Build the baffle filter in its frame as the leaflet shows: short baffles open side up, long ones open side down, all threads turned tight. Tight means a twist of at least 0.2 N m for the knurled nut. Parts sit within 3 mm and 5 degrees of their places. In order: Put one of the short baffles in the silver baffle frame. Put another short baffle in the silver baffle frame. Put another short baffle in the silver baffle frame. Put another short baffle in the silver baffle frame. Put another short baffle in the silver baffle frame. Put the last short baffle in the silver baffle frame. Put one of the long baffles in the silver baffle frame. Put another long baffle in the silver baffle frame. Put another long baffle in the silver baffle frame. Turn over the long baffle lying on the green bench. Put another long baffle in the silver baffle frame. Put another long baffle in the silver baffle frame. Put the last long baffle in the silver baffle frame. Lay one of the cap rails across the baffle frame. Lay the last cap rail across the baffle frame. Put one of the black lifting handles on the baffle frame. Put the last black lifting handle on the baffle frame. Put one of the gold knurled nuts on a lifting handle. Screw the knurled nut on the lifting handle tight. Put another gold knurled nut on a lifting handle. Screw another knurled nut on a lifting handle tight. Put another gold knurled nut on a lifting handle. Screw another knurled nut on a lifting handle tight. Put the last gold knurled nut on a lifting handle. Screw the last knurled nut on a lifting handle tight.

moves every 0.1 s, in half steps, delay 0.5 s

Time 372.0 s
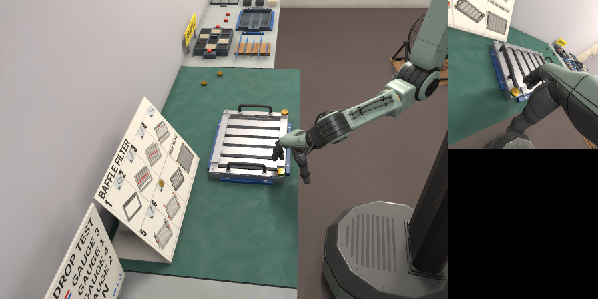C543 R544727475501600501441500581115t519487648i531625649m508619650r487548580e636668501

R486502502t500510500i500490500m500489500
R483502503t500510500i500490500m500489500
R483500503500500503500t500510500i500490500m500489500
R486498502t500511500i500490500m500490500
R486500502t500511500i500489500m500489500
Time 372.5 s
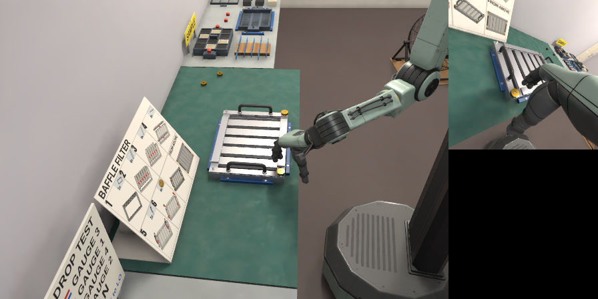C543 R543727475501600501441500581104t519493649i531615650m508616650r487548580e635668501

R489502502502498501500t500511500i500489500m500489500
R493502503t500510500i500489500m500489500
R494502501t500510500i500489500m500490500
R494504501t500510500i500493500m500490500
R497504500499498502500t500510500i500494500m500495500
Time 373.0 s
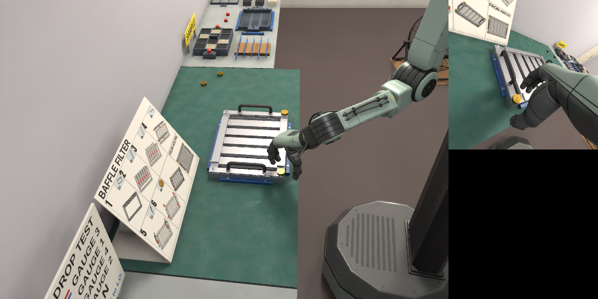C543 R539727476499600502441498581070t519509649i531599650m508599650r487548580e633668500

R499504502499496502500t500502500i500498500m500499500
R500504500500494500500t500503499i500495499m500497499r500500499
R500502500500494500500t500501500i500498500m500498500r500500501
R500504500500494500500t500504500r500500501
R500504500500494500500t500504500r500500501
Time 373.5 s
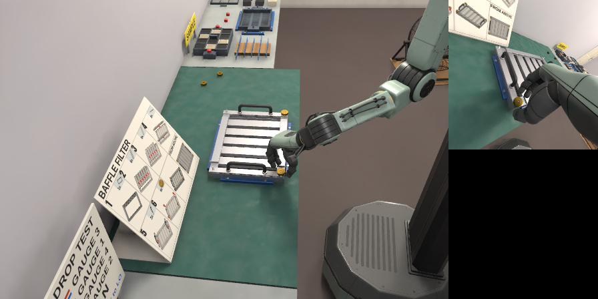C543 R537728476499600502440497580038t519525649i531583650m508582650r487548580e632668500

R502504501500492500500i500498499m500498499r500500499
R502504501500488500500t500501500i500501500m500501500r500500499
R500504500500486500500t500501500i500501500m500501500
R500502500500486500500m500501500
R500504500500486500500
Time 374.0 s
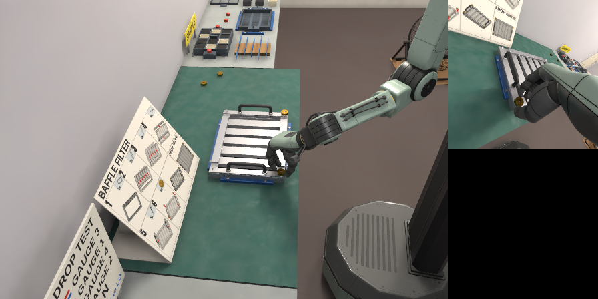C543 R536729476498600502436497576030t520530649i531579650m508579650r487548580e633668501

R502506501500488500500
R502506501499488502500
R500506500499486502500
R500504500500486500500
R502504501500488500500
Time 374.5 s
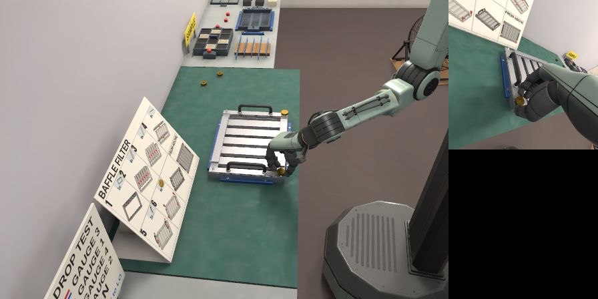C543 R537730476498600502427498568028t520533649i531579650m508580650r487548580e636668502

R500502500500492500500
R500500500
hold
hold
hold
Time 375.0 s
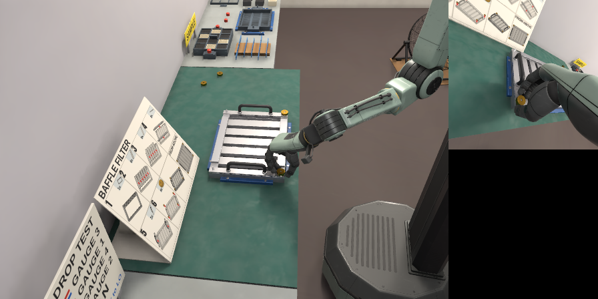C543 R537731477498600502419498558027t520533649i531579650m508579649r487548580e639669505

R500500500500498503500t500502500i500498500m500498500
Rt500504500i500495500m500496500
Rt500504500
Rt500504500i500499500m500496500
Rt500504500m500496500
Rt499500500i500498499m500501500
Rt501512496i499491497m500495497r500500498
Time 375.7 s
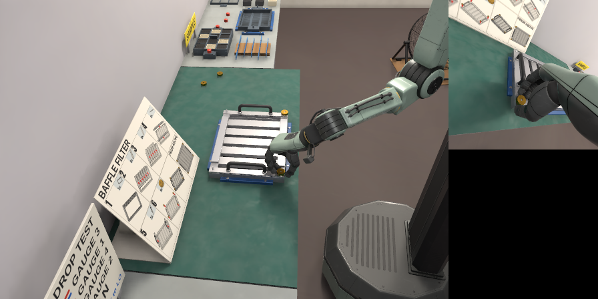C543 R537732477497600502417497556027t520533648i531579650m508579649r487548580e640669506

R500500500500502500500t502522492i498486496m499490495r500500496
R498500499500508500500t503525491i498485496m499488495
R498498499500516500500r500500496
R500498500500518500500t504525491m500488496r500500497
R500500500500518500500t505527490i497486495m500487495r500500497
R500500500500520500500t506531487i497484494m499485493r500501497
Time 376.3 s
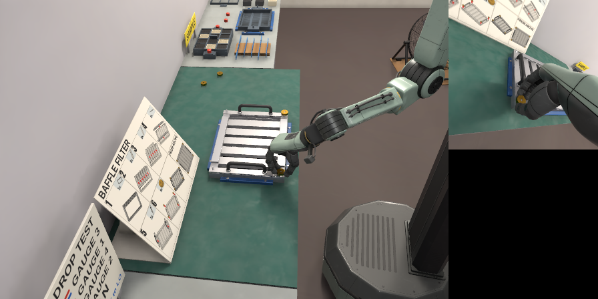C543 R537732477497600502417496556017t520539648i531576650m508575649r487548578e640669506

R500500500500520500500t507534485i496483493m499483492r500501497
R500500500500518497500t508535485i496482493r500501497
R500498500500518497500r500501497
R500498500500520500500
R500500500500520500500
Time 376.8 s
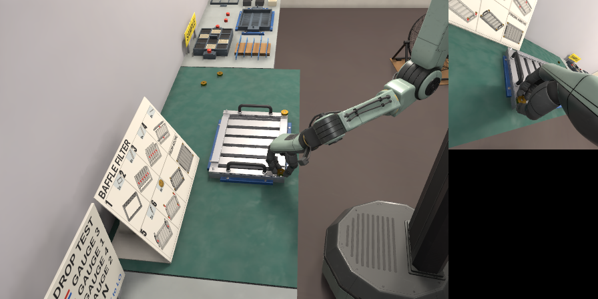C543 R537732476497600502426496567015t517539648i531574650m508574649r487548573e637669503

R502500501500520500500t509535485r500502499
R500498500500520500500
R500500500501520498500
R500500500501518498500
R502500501500518500500
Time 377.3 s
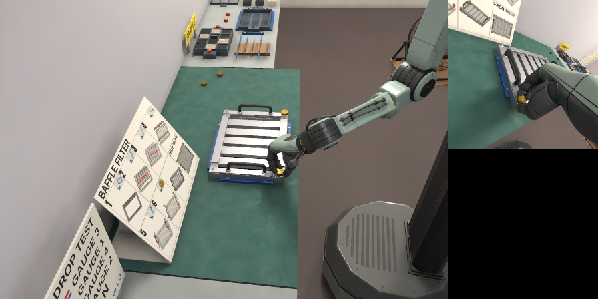C543 R536732476497600502440497580015t517540648i531573650m508574649r487550568e633668500

R502498501500520500500
R500500500500520500500t511535484
R500500500498520499500
R502498501498520499500
R500498500500520500500
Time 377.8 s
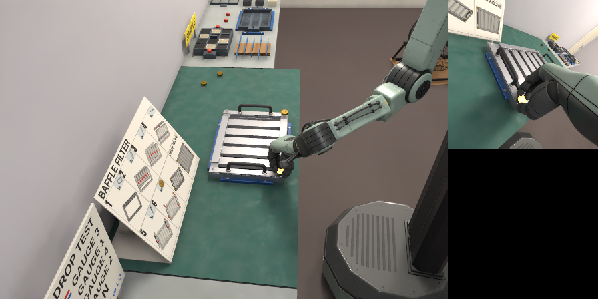C543 R536732476498600503454496589015t517540648i531573650m508574649r487552567e627666496

R500500500501520498500
R500500500500520500500
R500498500500520500500t513535485m499482492
R500498500500520500500
R500500500498520499500
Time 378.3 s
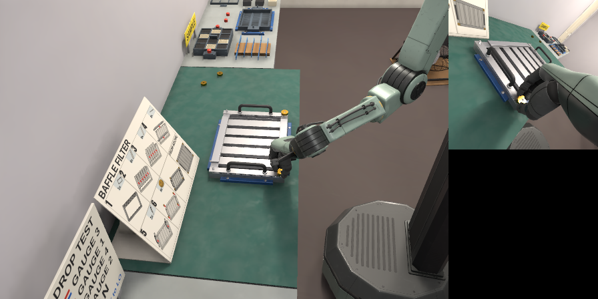C543 R536732476498600503471497596015t517540648i531573650m508574649r487552567e622665493

R500500500498520499500
hold
Rt515536484
R500498500500502500500
hold
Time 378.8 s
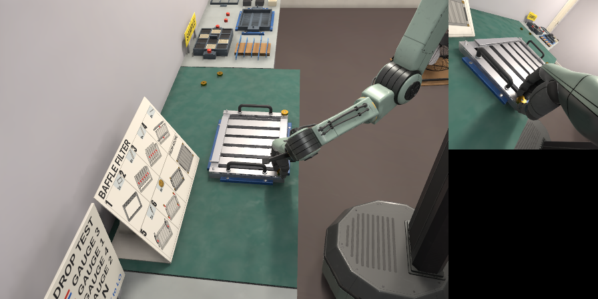C543 R536732476499600503489497599015t516540648i531573650m508575649r487552567e617662490

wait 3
Rt516536484m499482491
hold
hold
Rt509519494i498490497m499490496
Rt499500500i500499500m499500500
Ri500501500
Rt501500500m500501500
Rt502500500i500501500
Rt502499500i500501500m500501500
Rt501497499i500504499m500504499
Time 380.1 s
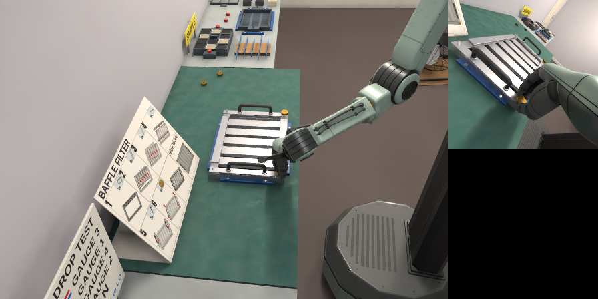C543 R536732476499600503495497600016t516539648i531574650m509575649r487552567e614661489

Rt501496499i499504499
Rt500497500i500502500m500502500
Rt502498501i500500501m500499501r500498505
Rr500496508
Rt502500501r500497508
Rt502500500r500499506
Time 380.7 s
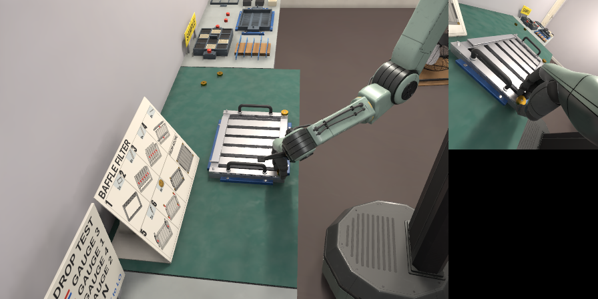C543 R536732476499600503496497600022t516536648i531577650m508578650r487552567e614661489

Rr500500504
Rr500500503
hold
hold
R500492500
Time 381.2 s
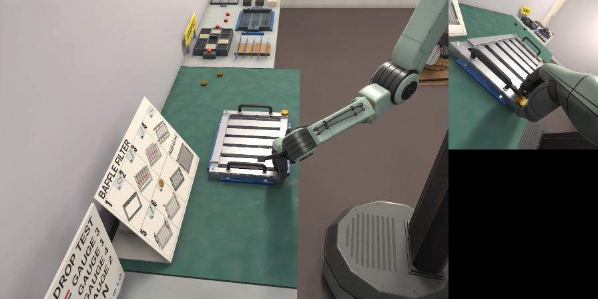C543 R536732476499600503496497600027t518533648i531579650m508579650r487548575e614661489

R500484500
R502478501
R502474501
R500482500
hold
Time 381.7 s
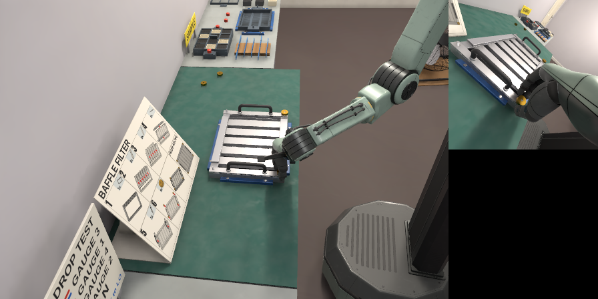C543 R536731476499600503496497600027t519533648i531579650m508579650r487548579e614661489

hold
hold
hold
Rt500499501i499503501
Rt500490503i498514503m499491493
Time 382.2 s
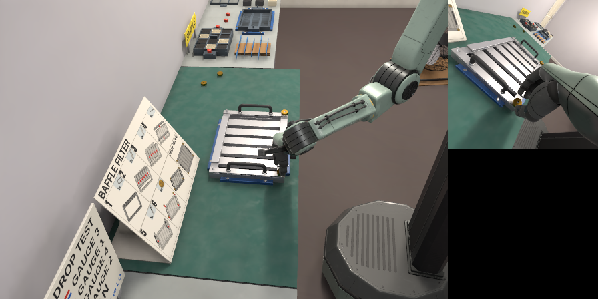C543 R536726476499600503496497600027t519533648i531579650m508579650r487548579e615661489

Rt500474502i497530502m498475472
Rt501466500i494535499m499474452
Rt500467497i494530496m500487458
Rt500478497i493517496m501499473
Ri495507497m501500488
Rm501500493
hold
